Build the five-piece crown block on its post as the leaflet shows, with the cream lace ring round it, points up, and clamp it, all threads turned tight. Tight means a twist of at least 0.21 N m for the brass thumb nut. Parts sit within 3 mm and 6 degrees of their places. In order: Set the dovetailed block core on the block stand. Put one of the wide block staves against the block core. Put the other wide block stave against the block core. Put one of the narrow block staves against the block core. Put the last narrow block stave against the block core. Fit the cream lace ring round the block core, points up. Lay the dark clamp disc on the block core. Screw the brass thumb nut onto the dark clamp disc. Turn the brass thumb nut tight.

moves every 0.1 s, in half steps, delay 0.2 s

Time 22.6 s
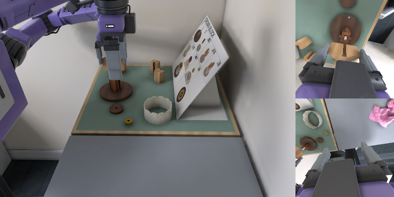C536 R482573379500600500497500400094e425534320 L462622477500600500400500502090e388587512

hold
hold
hold
L500502497
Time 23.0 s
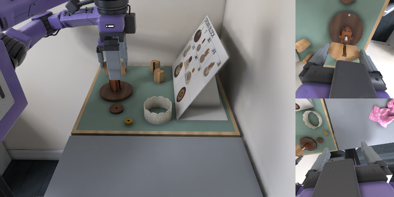C536 R482573379500600500497500400094e425534320 L462627478500600500400500505090e387589512

L500504497499500501500
L500510497
L500516497
L500528497
L500542500
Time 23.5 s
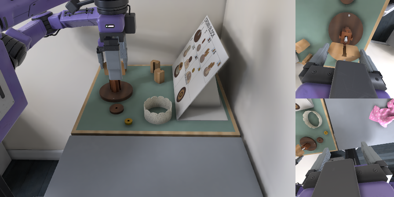C536 R482573379500600500497500400094e425534320 L462628478500600500400500505090e387589512

L500556500
L499566501
L499560501
L499550501
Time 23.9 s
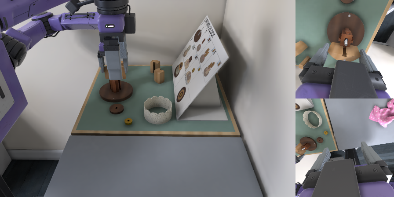C536 R482573379500600500497500400094e425534320 L462632478500600500400500505090e386590512

L500532500
hold
hold
hold
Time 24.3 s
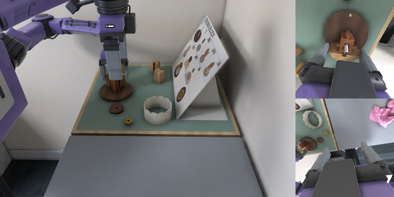C536 R482573379500600500497500400094e425534320 L462642478500600500400500505090e385592512

hold
L500504500500500500510
hold
L500502500
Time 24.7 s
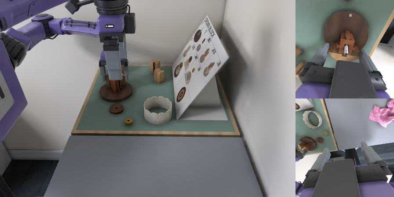C536 R482573379500600500497500400094e425534320 L462643478500600500400500505090e385592512

hold
hold
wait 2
L500480500
L500458500
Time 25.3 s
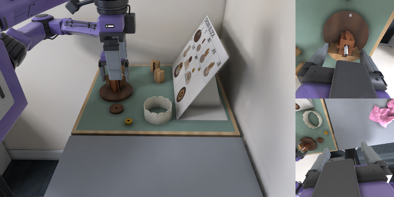C536 R482573379500600500497500400094e425534320 L462643478500600500400500505094e385592512

L500432500500498500500
L500420503500492500500
L499426510500476500500
L500444518500454500500
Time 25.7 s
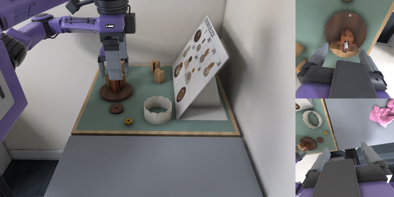C536 R482573379500600500497500400094e425534320 L462636478500600500400500504094e385591512

L497466527500430500500
L498480536500410500500
L496490540499400501500
L498496541499394501500
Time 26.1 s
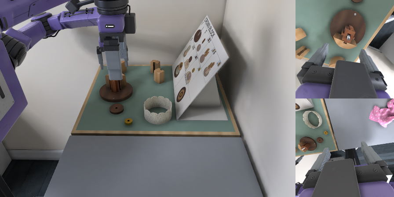C536 R482573379500600500497500400094e425534320 L462628481501600500403501478094e386590512

L498500541499392501500
L498500541501392501500
L497500543501392501500
L497500543501392501500
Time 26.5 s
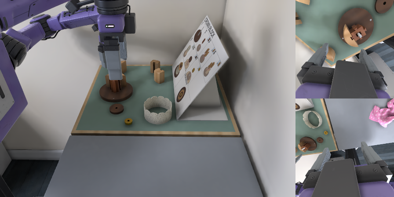C536 R482573379500600500497500400094e425534320 L461627488500600499431500427094e384592512

L497500543500392500500
L497500543500392500500
L497500543500392500500
L497500543500392500500
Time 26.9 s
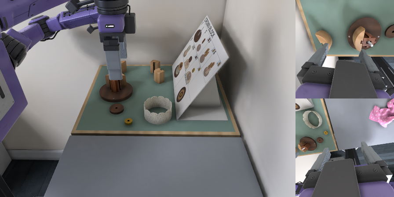C536 R482573379500600500497500400094e425534320 L461627495500600500485500401094e382594512

L498500541500392500500
L498500541501392501500
L497498543501392501500
L497500543501392501500
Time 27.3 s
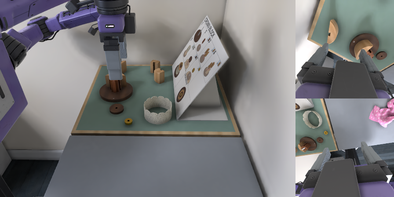C536 R482573379500600500497500400094e425534320 L461627501500600499544499410094e380594512

L497500543500392500500
L497502543501392499500
L498504541501394499500
L498510541500396500500
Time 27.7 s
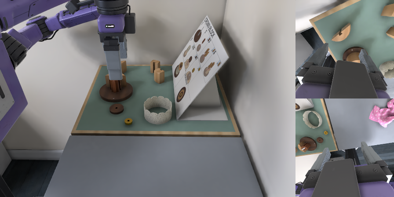C536 R482573379500600500497500400094e425534320 L460627508500600500587500451094e379594512

L498520536500406500500
L496532531500420500500
L497540521500444500500
L498544514500466500500
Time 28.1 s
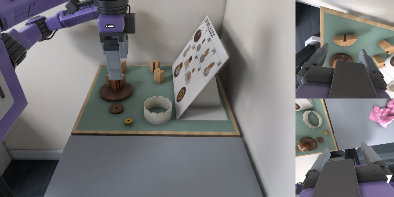C536 R482573379500600500497500400094e425534320 L460629515500600500600500506094e379594512

L500534506501484499500
hold
hold
hold
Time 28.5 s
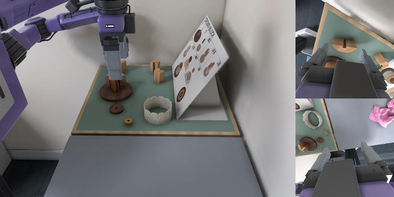C536 R482573379500600500497500400094e425534320 L459635517500600500597500526094e377595512

L500500500500500500500
hold
L500508500
L499520499
L496534499
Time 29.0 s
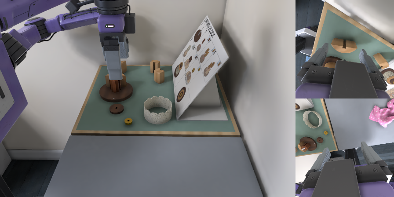C536 R482573379500600500497500400094e425534320 L460636517500600500597500526094e377595512

L496542499
L497544500
L500540500
L500532500
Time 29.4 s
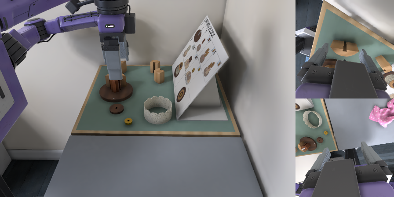C536 R482573379500600500497500400094e425534320 L459641517500600500597500526094e376596512

hold
hold
hold
hold
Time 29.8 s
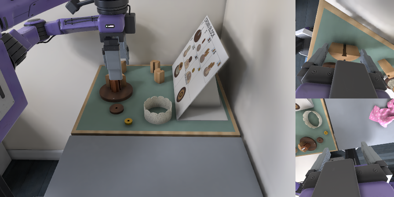C536 R482573379500600500497500400094e425534320 L459646517500600500597500526094e376597512

L501500499500500500485
hold
hold
hold
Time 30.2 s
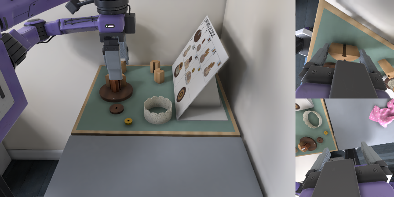C536 R482573379500600500497500400094e425534320 L459646517500600500597500526090e375597512

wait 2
L500480500
L500456500
L500420500
L500392497
L499376489500502500500
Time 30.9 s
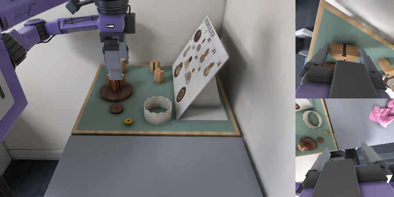C536 R482573379500600500497500400094e425534320 L459644517500600500597500526090e376596512

L501378474499504501500
L503402443499510501500
L504430412499516501500
L505460384500522500500
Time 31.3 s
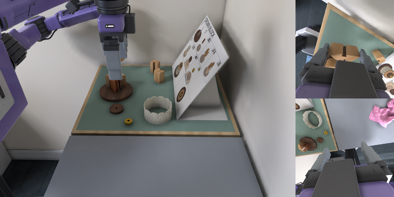C536 R482573379500600500497500400094e425534320 L459628516501600500597499526090e378593512

L506480365500524500500
L507494355499526501500
L506498352499526501500
L505502357497526500500
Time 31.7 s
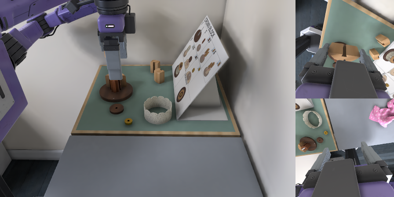C536 R482573379500600500497500400094e425534320 L460617500500600500599500515090e382590512

L504506364497524500500
L501522391497520500500
L500538422497514500500
L502550456
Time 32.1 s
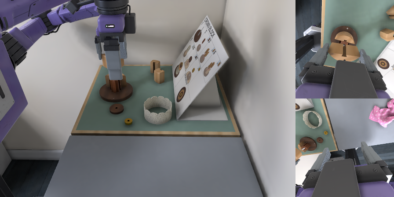C536 R482573379500600500497500400094e425534320 L461617477500600500600500501090e388586512

L500550479
L500538492
hold
hold
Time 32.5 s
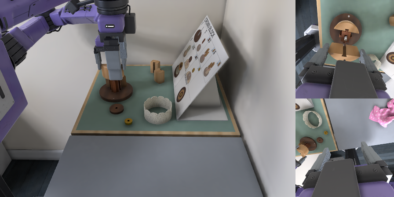C536 R482573379500600500497500400094e425534320 L462624467500600499600500495090e392584511

hold
hold
L499502501503502500500
L499504501
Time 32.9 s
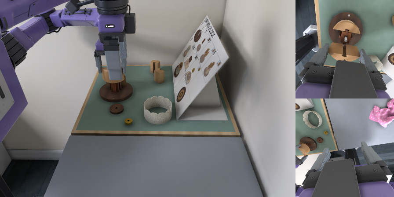C536 R482573379500600500497500400094e425534320 L462626467500600499600500495090e391585511

L499510501
L499516501
L499528499
L499542499
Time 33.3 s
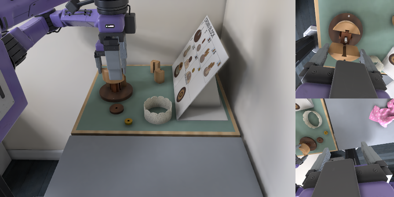C536 R482573379500600500497500400094e425534320 L462627467500600500600500494090e391585511

L500556497
L500564497
L499562499
L499550499
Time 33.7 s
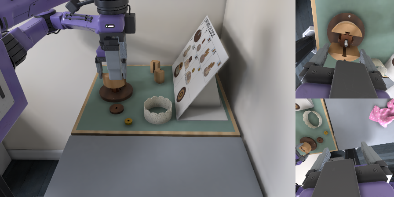C536 R482573379500600500497500400094e425534320 L461634467500600500600500494090e391586511

L500532500
hold
hold
hold
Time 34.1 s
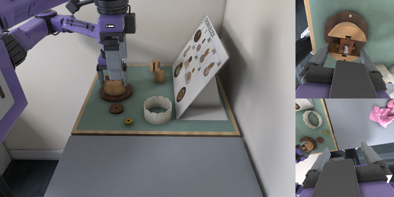C536 R482573379500600500497500400094e425534320 L461642467500600500600500494090e390587511

hold
L500502500500500500510
hold
hold
hold
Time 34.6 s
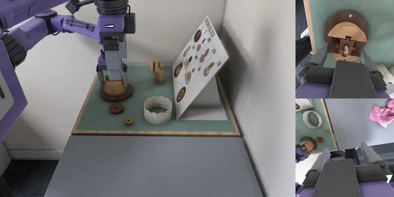C536 R482573379500600500497500400094e425534320 L461642467500600500600500494094e390587511

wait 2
L500480500
L500460500
L501434501
L504420504
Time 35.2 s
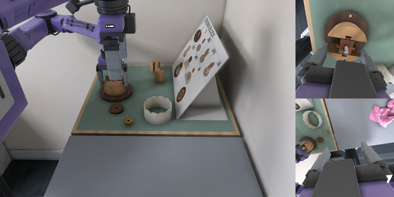C536 R482573379500600500497500400094e425534320 L462641467500600500600500494094e390587511

L517426518501504501500
L533442535501508501500
L555466558501516501500
L575484578500520500500
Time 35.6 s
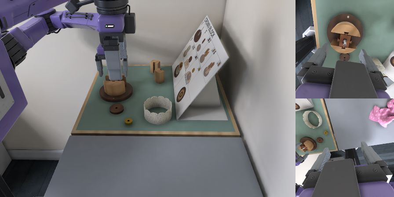C536 R482573379500600500497500400094e425534320 L463630468500600500600500493094e391585511

L585494590500524500500
L592500599500524500462
L593500600501526499500
L595500601501526499500
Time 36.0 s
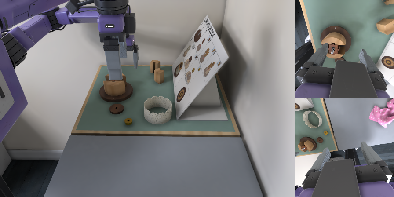C536 R482573379500600500497500400094e425534320 L474627481499600500598501483091e396582510

L595500601501526499500
L595502601501526499500
L593502600501524499500
L589506596503524497500
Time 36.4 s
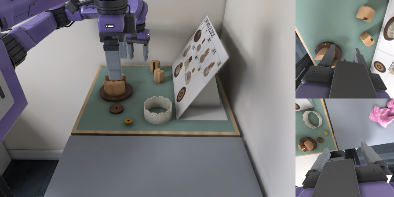C536 R482573379500600500497500400094e425534320 L490627497499600499595501469056e405578507

L575520581503520497500
L558538561503516497500
L537548539503510497500
L521550522
